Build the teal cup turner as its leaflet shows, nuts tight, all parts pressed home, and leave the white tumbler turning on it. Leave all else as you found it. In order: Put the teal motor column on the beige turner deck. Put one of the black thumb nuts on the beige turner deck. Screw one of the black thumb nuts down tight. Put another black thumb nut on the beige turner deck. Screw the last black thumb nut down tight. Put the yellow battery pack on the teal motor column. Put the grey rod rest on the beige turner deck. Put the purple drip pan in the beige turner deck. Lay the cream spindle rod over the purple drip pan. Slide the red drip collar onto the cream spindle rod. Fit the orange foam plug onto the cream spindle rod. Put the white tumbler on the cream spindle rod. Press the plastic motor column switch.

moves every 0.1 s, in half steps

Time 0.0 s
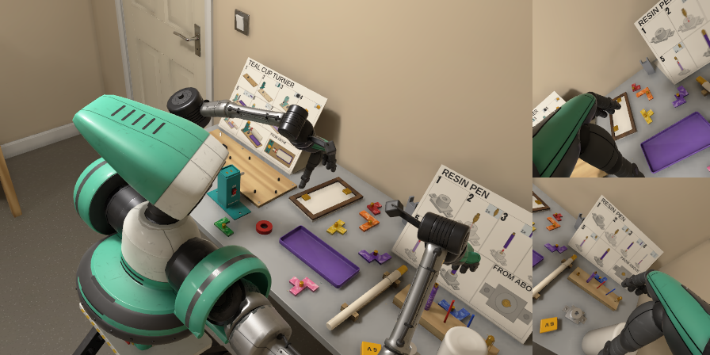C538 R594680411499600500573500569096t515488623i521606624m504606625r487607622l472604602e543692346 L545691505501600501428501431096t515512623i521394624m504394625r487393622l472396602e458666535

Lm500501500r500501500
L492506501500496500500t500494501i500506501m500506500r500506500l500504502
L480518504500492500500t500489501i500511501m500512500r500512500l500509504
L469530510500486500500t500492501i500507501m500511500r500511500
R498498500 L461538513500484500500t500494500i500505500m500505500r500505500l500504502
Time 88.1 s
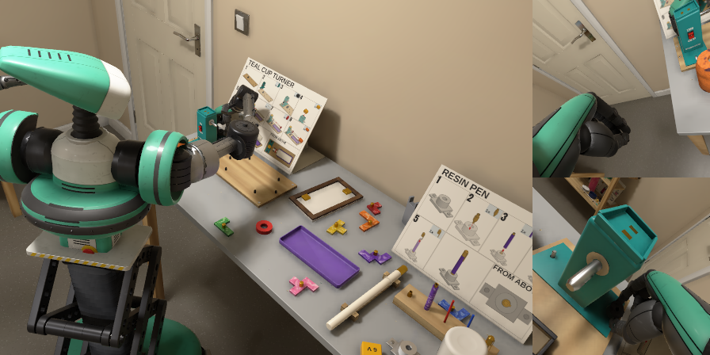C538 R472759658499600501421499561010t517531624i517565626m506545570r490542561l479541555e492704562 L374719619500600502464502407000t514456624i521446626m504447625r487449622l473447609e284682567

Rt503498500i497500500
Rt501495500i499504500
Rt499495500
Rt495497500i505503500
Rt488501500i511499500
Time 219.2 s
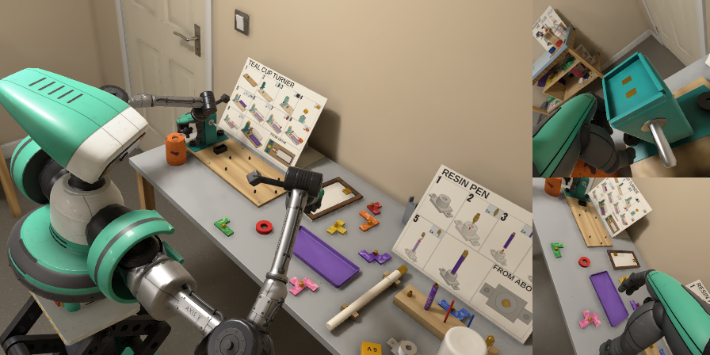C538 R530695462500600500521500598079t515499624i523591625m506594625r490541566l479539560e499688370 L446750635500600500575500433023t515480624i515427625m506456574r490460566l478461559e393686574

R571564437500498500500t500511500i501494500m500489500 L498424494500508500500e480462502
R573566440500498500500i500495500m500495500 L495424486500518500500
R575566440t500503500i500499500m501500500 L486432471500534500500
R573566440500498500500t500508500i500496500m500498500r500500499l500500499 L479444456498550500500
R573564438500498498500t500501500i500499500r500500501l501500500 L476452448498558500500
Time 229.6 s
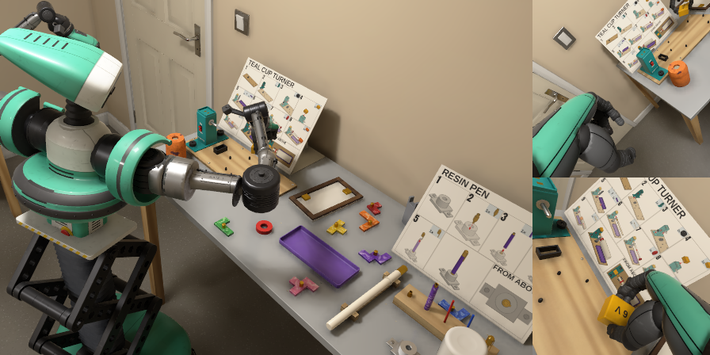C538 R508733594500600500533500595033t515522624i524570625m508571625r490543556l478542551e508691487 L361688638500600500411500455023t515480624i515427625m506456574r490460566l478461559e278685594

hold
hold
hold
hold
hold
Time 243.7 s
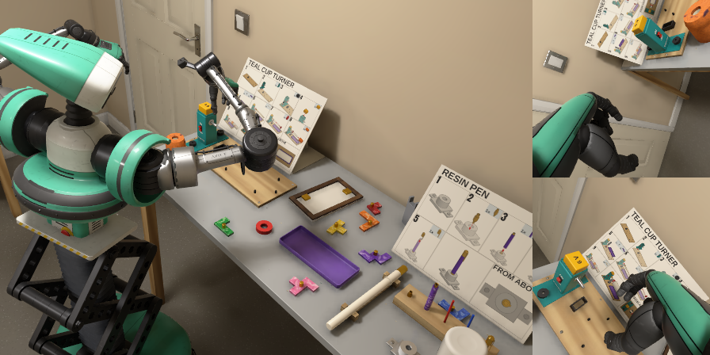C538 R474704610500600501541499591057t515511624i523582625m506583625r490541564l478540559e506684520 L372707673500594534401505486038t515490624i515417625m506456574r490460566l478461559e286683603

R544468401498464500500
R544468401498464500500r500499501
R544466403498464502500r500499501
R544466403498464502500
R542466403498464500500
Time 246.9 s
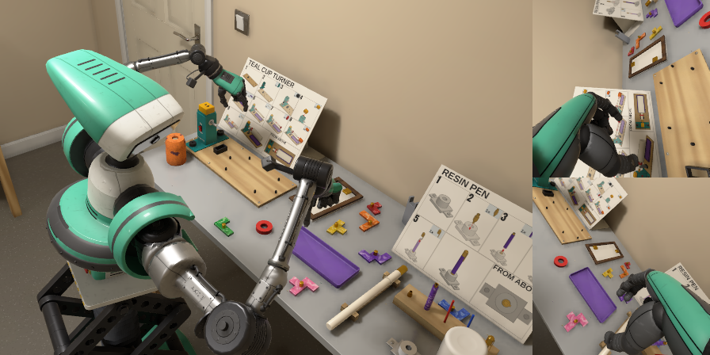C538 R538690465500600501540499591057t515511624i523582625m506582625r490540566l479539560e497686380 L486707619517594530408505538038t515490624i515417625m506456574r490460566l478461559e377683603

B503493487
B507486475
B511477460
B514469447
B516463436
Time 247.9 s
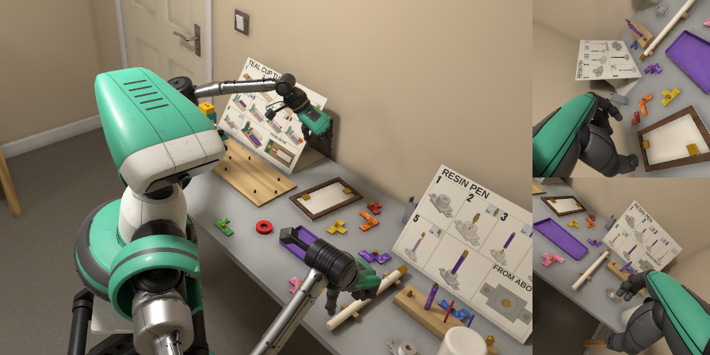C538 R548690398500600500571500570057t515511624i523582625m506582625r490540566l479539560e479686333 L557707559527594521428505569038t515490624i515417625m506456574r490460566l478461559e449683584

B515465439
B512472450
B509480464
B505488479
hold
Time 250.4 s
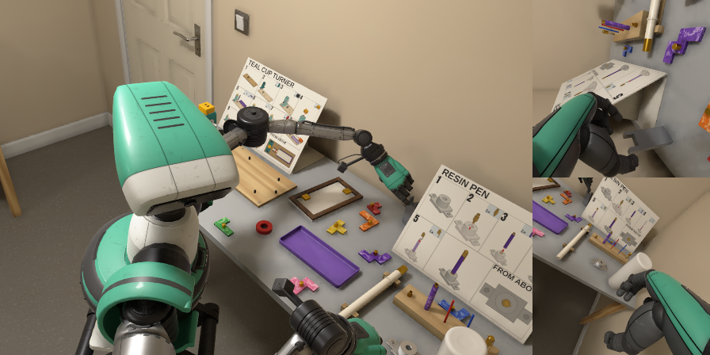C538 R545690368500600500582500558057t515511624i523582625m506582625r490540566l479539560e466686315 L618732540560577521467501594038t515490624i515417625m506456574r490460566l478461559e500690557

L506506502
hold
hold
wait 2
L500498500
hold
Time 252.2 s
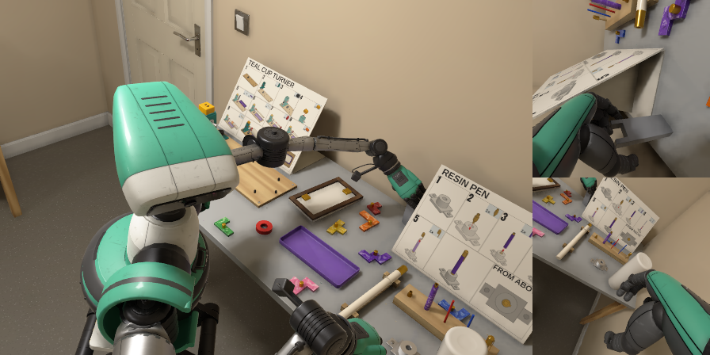C538 R545690368500600500582500558057t515511624i523582625m506582625r490540566l479539560e466686315 L631742543561577521468500595038t515490624i515417625m506456574r490460566l478461559e515697543

hold
Lt500496500i500503500
Lt500494500i500505500
Lt500494500i500505500
Lt500496500i500505500
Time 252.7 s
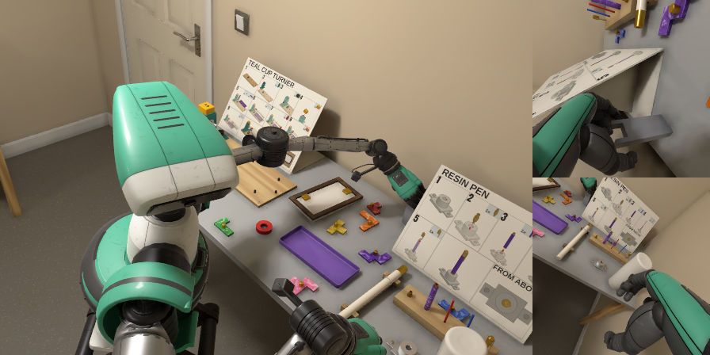C538 R545690368500600500582500558057t515511624i523582625m506582625r490540566l479539560e466686315 L631742543561576521468499595031t515485624i515421625m506456574r490460566l478461559e514696543

Lt500497500i500505500
Lt500497500i500504500
Lt500496500i499504500
Lt500496500i499504500
Lt500496500i500505500
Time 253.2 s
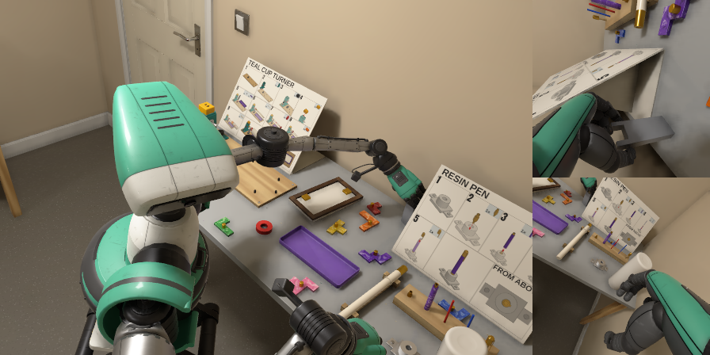C538 R545690368500600500582500558057t515511624i523582625m506582625r490540566l479539560e466686315 L631742543561576521468499595023t515480625i515427625m506456574r490460566l478461559e514696543

Lt501493499i501507499
Lt502475493i503524493m500500498r500500498l501500498
Lt504460484i506539484m500500497r500500497
Lt505455480i507543479m500500497l501500497
Lt505455479i508544478m500500497r500500497
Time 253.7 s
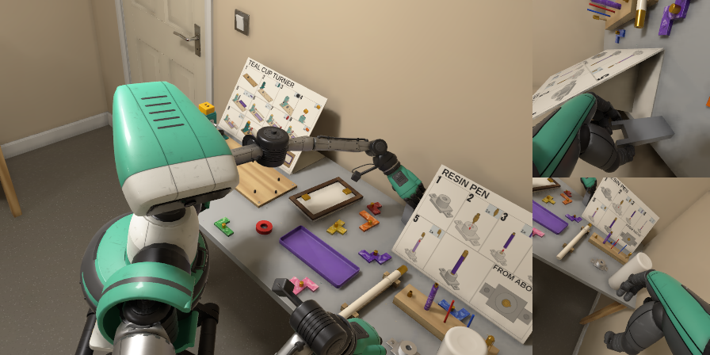C538 R545690368500600500582500558057t515511624i523582625m506582625r490540566l479539560e466686315 L631742543561576521468499595019t515476624i516428625m506456571r490460563l479461557e514696543

Lt505456480i507545478m500500497r500500497l501500498
L500500500m500500497r500500497l500500498
Lt505458480m500500497r500500497l500500498
L500496498
L498478498i508546477m500500497r500499497l500499498
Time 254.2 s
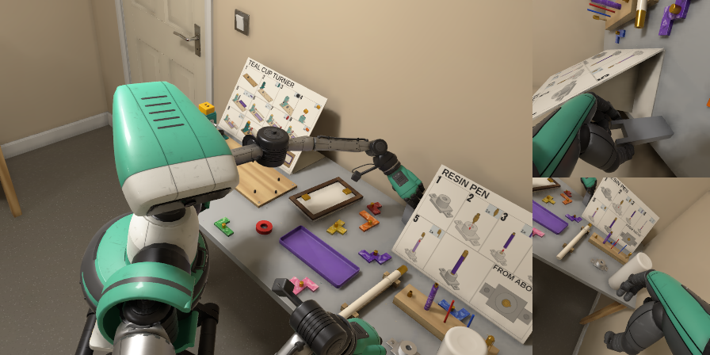C538 R545690368500600500582500558057t515511624i523582625m506582625r490540566l479539560e466686315 L631742543561577521468499595018t515475624i515427625m506456566r490460559l479461554e515696543

L496458498498498500500
L483438487498492502500
L468432471498484506500t505459481m500499498r499499498l500499499e462448547
L451430454495476510500
L438438443491470511500
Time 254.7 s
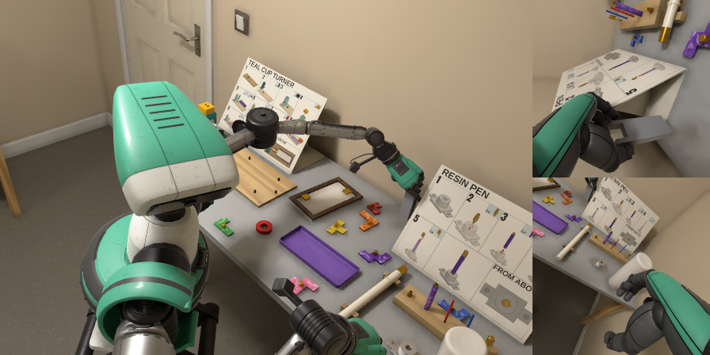C538 R545690368500600500582500558057t515511624i523582625m506582625r490540566l479539560e466686315 L623726536554580527455500590018t515475624i514427625m506455563r490458556l478459552e507686552

L433442436491468511500r500498499l500499499
L433444434491466511500
L433446432493466513500
L433450432493464513500
L437454435493466513500e488454495
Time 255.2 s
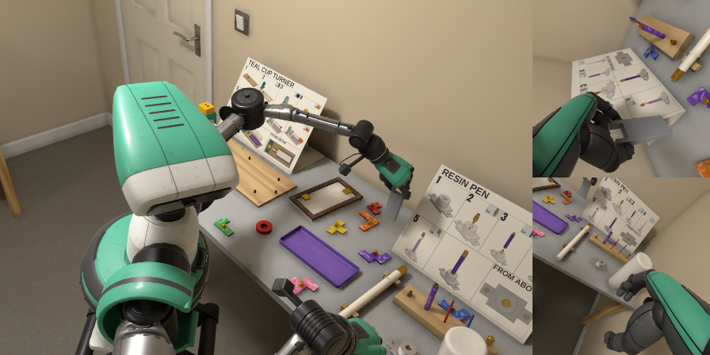C538 R545690368500600500582500558057t515511624i523582625m506582625r490540566l479539560e466686315 L607714522539585535433500574018t515475624i514427625m506455563r490457556l478458551e497675557

L443458439495468514500e495458490
L454466450495474512500
L469480465497482508500
L485488483498490504500
hold
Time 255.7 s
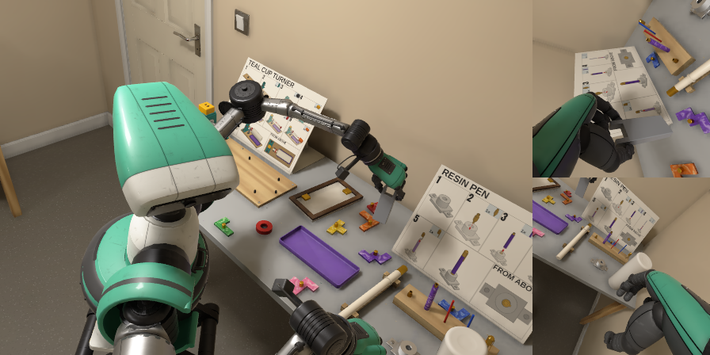C538 R545690368500600500582500558057t515511624i523582625m506582625r490540566l479539560e466686315 L597707511526589538420498559018t515475624i514427625m506455563r490457556l478458551e496668556

L498500500500500502500
L500500500
hold
hold
B495504508
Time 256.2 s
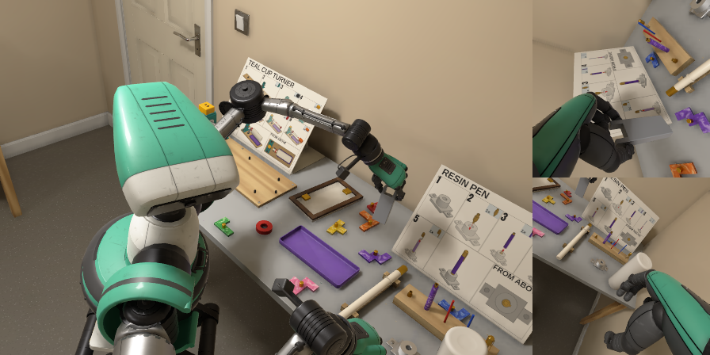C538 R545690368500600500581500558057t515511624i523582625m506582625r490540566l479539560e466686315 L597707511525589538420497560018t515475624i514427625m506455563r490457556l478458551e497668555

B486510522
B476518538
B468524550
B462528560
B459529565
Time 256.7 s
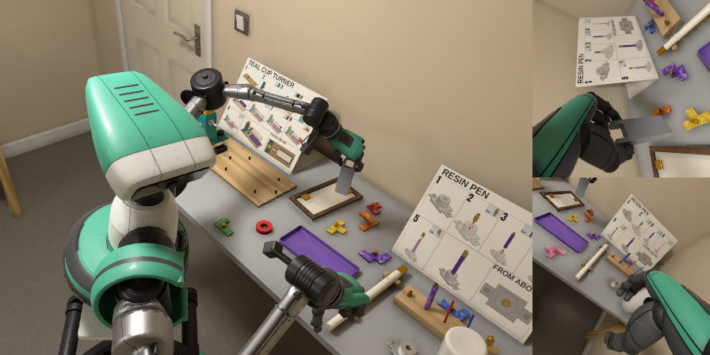C538 R540689397500600500571500571057t515511624i523582625m506582625r490540566l479539560e471686328 L568708546518589541411497546018t515475624i514427625m506455563r490457556l478458551e467668571

B459529565
B462528560
B468524551
B476518539
B486511523
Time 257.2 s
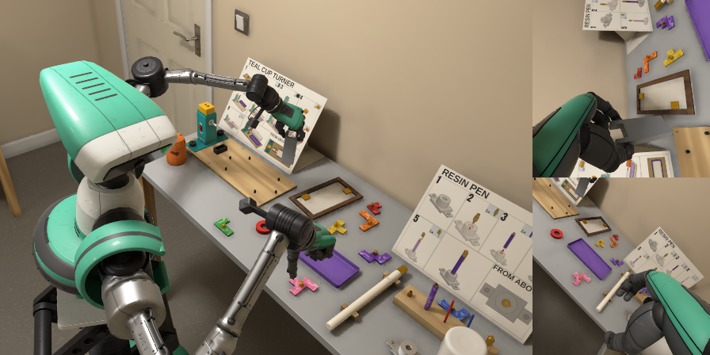C538 R530689425501600500558500582057t515511624i523582625m506582625r490540566l479539560e474686348 L532707576512589543405498530018t515475624i514427625m506455563r490457556l478458551e423668585

B494506512
B495508512
B490516523
B484526536
Lt504459481i509547477 B479533547
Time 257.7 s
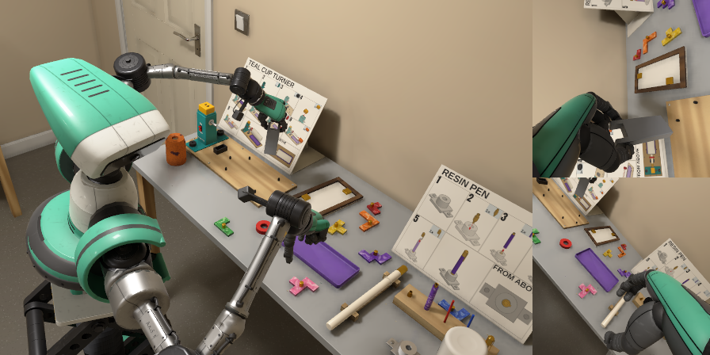C538 R526690441500600501550500587057t515511624i523582625m506582625r490540566l479539560e476686358 L514707592506589545402497521018t515475624i514427625m506455563r490457556l478458551e407668590

B476538554
B474540559
B474540560
B475538557
B478534550
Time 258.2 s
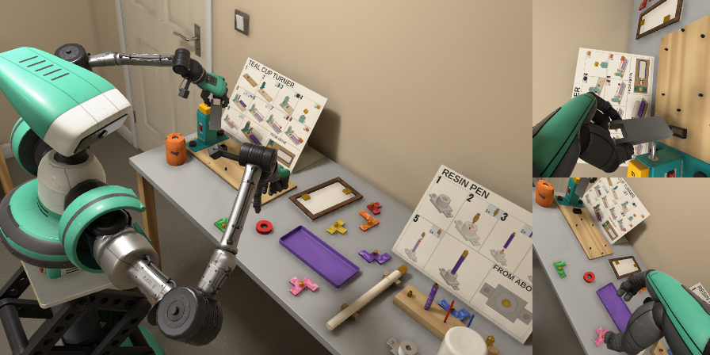C538 R507690479500600500531500595057t515511624i523582625m506582625r490540566l479539560e476686387 L464708625498589545400497500018t514474624i514427625m506455563r490457556l478458551e361668600

B483528541
B488520529
B494510515
hold
hold
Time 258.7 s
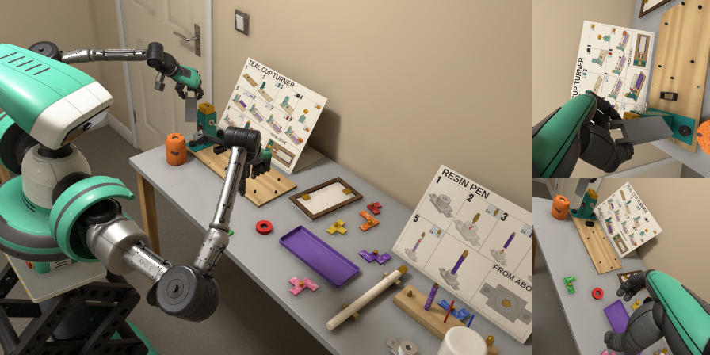C538 R498689491500600500524500597057t515511624i523582625m506582625r490540566l479539560e474686399 L445707633495589545400498493018t514474624i515427625m506455563r490457556l478458551e341668602

hold
hold
hold
hold
hold
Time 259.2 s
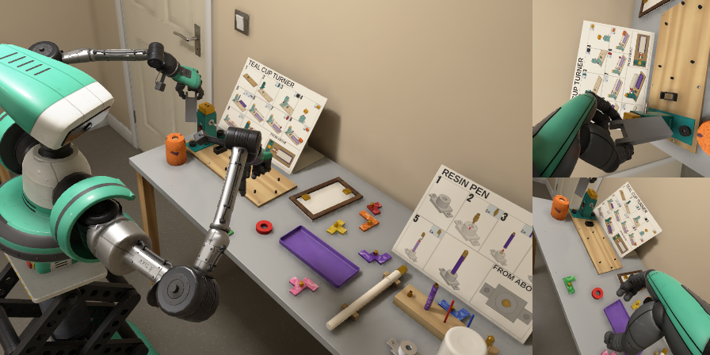C538 R499689491500600500524500597057t515511624i523582625m506582625r490540566l479539560e474686399 L446707633495589545400497493018t514474624i515427625m506455563r490457556l478458551e341668602

L517506487502490500500
L534512479506480502500
L555522470508470505500
L567528467510462505500
L574536472514458505500
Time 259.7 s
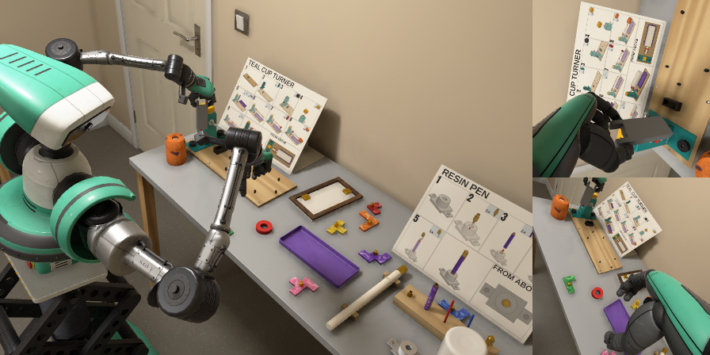C538 R499689491500600500524500597057t515511624i523582625m506582625r490540566l479539560e474686399 L458712627481586547405495470018t514474624i515427625m506455563r490457556l478458551e355664600

L576538482516456503500e627488462
L570540498518456503500e628498452
L563540509520458506500e623518448
L551548514518462505500e606538452
L541556515516470503500e586544459
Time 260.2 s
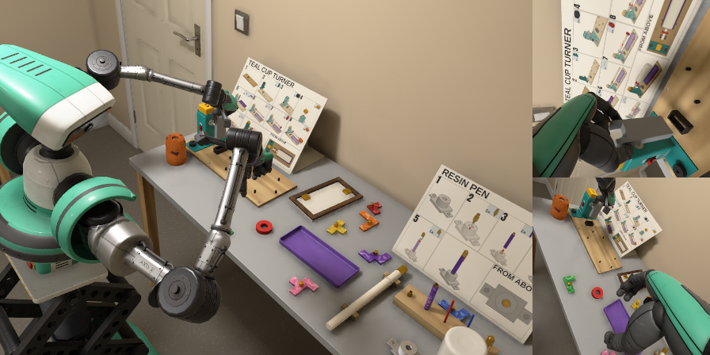C538 R499689490500600500524500597057t515511624i523582625m506582625r490540566l479539560e474687399 L473724628460579547422498438018t514474624i515427625m506455563r490457556l478458551e387667590

L523552512510482501500
L507544507
L500520504502498500500
L498508502502500500500
hold
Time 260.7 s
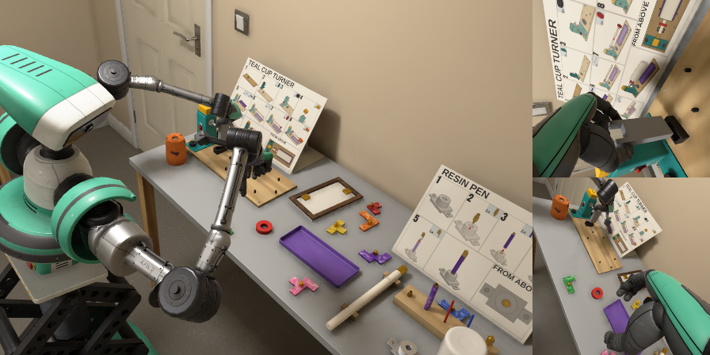C538 R499689491500600500524500597057t515511624i523582625m506582625r490540566l479539560e474687400 L475731629457577548426500433018t514474624i515427625m506455563r490457556l478458551e394673586

hold
hold
hold
L498500500
L496500500
hold
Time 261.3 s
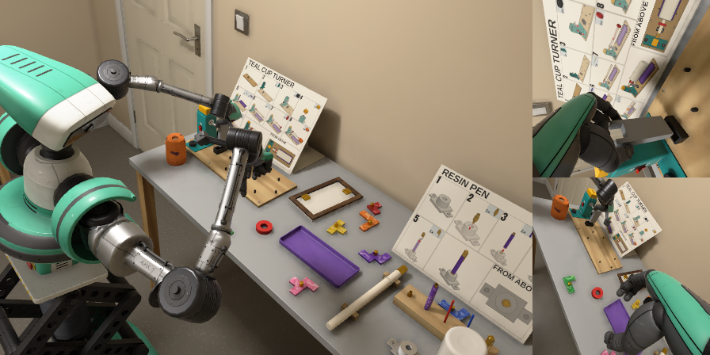C538 R499690490500600500524500597057t515511624i523582625m506582625r490540566l479539560e474687399 L475731629457577548425500433018t514474624i515427625m506455563r490457556l478458551e394673586

hold
L500498500
hold
L494502498498502498500
L484510495496504494500
L482512495496504494500
L488508497
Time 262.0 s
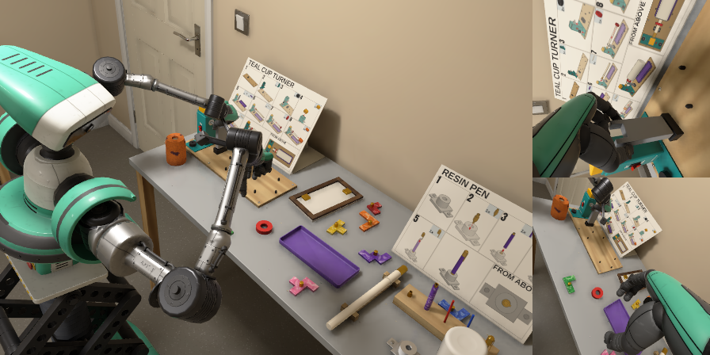C538 R499689491500600500524500597057t515511624i523582625m506582625r490540566l479539560e474687399 L472733628461579548424501435018t514474624i515427625m506455563r490457556l478458551e390672589

hold
hold
hold
L500500502500502500500
L498502504502504500500
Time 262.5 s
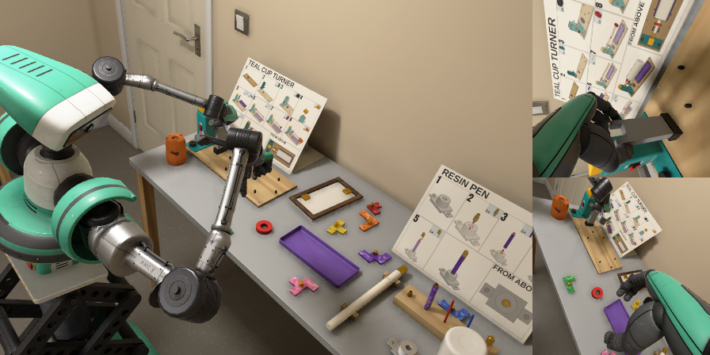C538 R499690490500600500524500597057t515511624i523582625m506582625r490540566l479539560e474687399 L472733629461579548423501436018t514474624i515427625m506455563r490457556l478458551e390672589

L497504508502504498500
L498504506
L498504504
L500504504
L500502504
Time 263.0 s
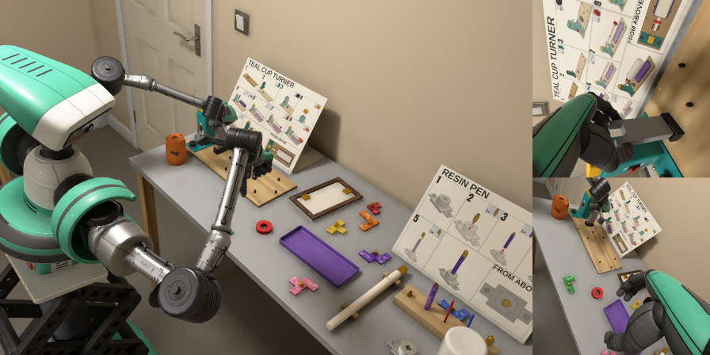C538 R499690490500600500524500597057t515511624i523582625m506582625r490540566l479539560e474687399 L472734630462579549423502437018t514474624i515427625m506455563r490457556l478458551e389672590

L500504502
L498506500
L498508500
L500510500
L500512500
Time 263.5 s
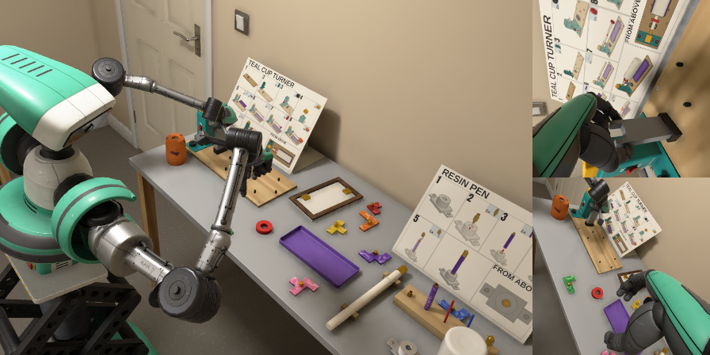C538 R499690490500600500524500597057t515511624i523582625m506582625r490540566l479539560e474687399 L472736630462579549422502437018t514474624i515427625m506455563r490457556l478458551e389673591

L500512498
L500510498
L500510498
L500510500
L500512500t506460482
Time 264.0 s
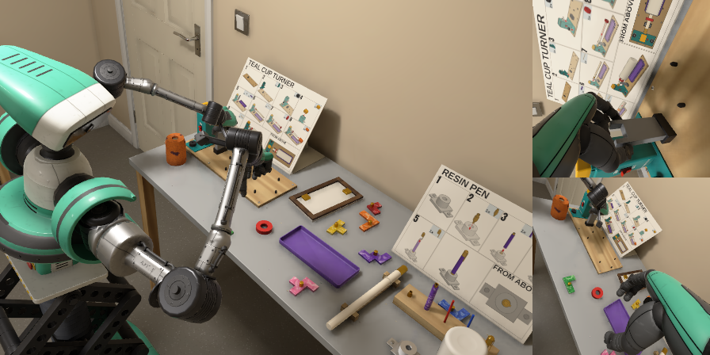C538 R499690490500600500524500597057t515511624i523582625m506582625r490540566l479539560e474687399 L472739630462579549422502437018t513474624i515427625m506455563r490457556l478458551e390675591

L500512500
L500512498
hold
hold
hold
Rt500495501i500508499m500503500r500500501
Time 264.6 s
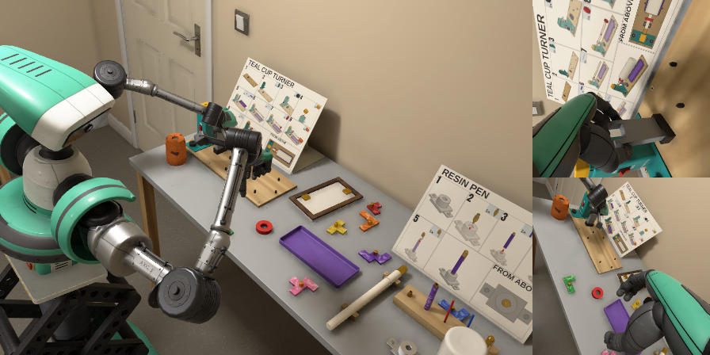C538 R499689490500600500524500597057t515511624i523582625m506582625r490540566l479539560e474687399 L472740630463578549423503437018t512474623i514427625m506455563r490457556l478458551e390675590

Rt499479499i500524495m500516498r499500512l500499504 Lt508460482
Rt500464491i498535489m499529494r497523541l499505528
Rt499462484i497533486m498536488r495565545l494538545
Rt500473483i498524486m498531486r497588521l491579523
Rt500488490r500567497l491575498
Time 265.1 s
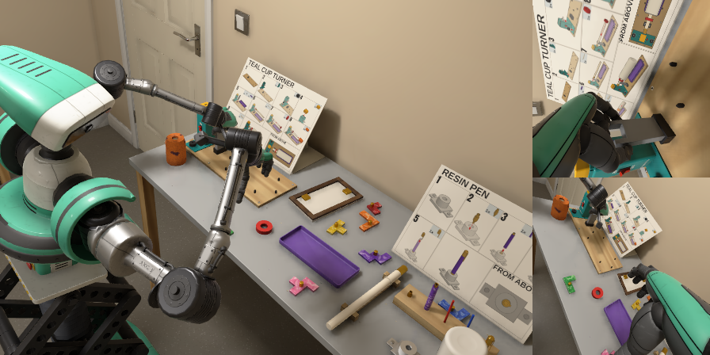C538 R499689490500600500524500597096t514466610i521626609m504625612r486614613l472597603e474687399 L472740630463578550423503437018t513474623i514427625m506455563r490457556l478458551e390675590

Rt501495495i500506496m499509494l496544482
Rt501499498r501509495l500513489
Rl500506493 L502502502500500500500
Rr500501499
hold
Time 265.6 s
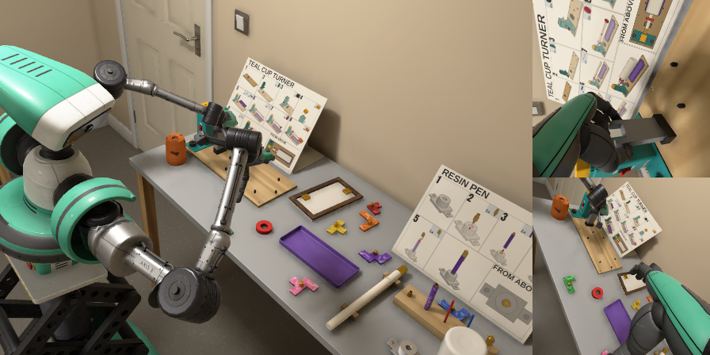C538 R499689490500600500524500597096t515464606i521630607m504630608r487631604l469624584e474687399 L472740630463578550423503437018t513475624i514427625m506455563r490457556l478458551e390675590

L500502500
L500500500t509459482
hold
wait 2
L500500500
hold
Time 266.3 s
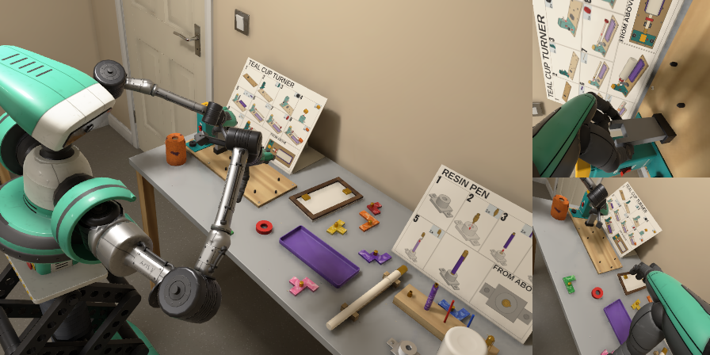C538 R499689490500600500524500597096t515464606i521630607m504630608r487631604l469625584e474687399 L472739630462578549423503437018t515475624i515427625m506455563r490457556l478458551e390675591

hold
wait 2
R514514505500504500500t500504505i500495505m500495505r500495504l502496505 Lt503476492i504529491
R531530509500510500500t500510509i500489509m500489509r500490509l502491510 Lt500498500i500503500
R551548514500516500500t500511509i500487510m500488510r500488510l502489511 Lt500501500i500499500
R565558517500520500500t500510507i500493505m500494504r500490508l501495505 L502498498500500500500i500498500
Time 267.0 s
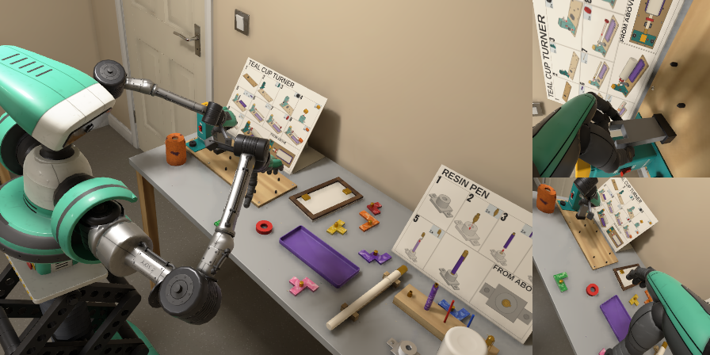C538 R507697493500600500532500595096t515474615i521619616m504620618r487620614l471615594e474688400 L472739630463578549423503437022t514478624i514425625m506455563r490457556l478458551e390675591

R573568518500522500500t500507504i500495504m500494504l501496503 L503486490t501500500i501498500
R575570518500522500500t500505503i500496502m500497501 L503470482498500502500t501501500i501498500
R575570518500522498500t500493495i500498501m500498501 L502450472498502500500t500510500i500492500m500501504r500501502l500501501
R575570520500522498500t500497498i500499500m500499501 L495436467496504500500t500512500i500490500m500500506r500502506l501502505
R575570520502524498500t499500500 L466432469490508497500m500500506r500501504l500501504
